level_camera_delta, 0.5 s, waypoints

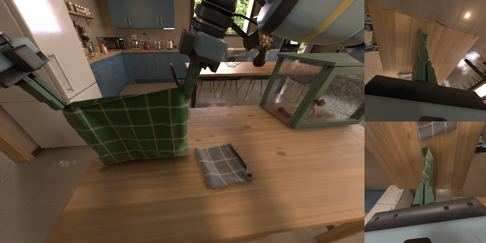R 13 107 300, -29 94 17, 13 22 -97, 2. L -298 130 262, 17 96 24, -14 -22 97, 2. Base. Head -8 35. Camera 1214, 0 57 82, 100 0 0

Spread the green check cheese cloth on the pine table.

R509550437489500499499 L508550436489501499498 B500500500 E500501
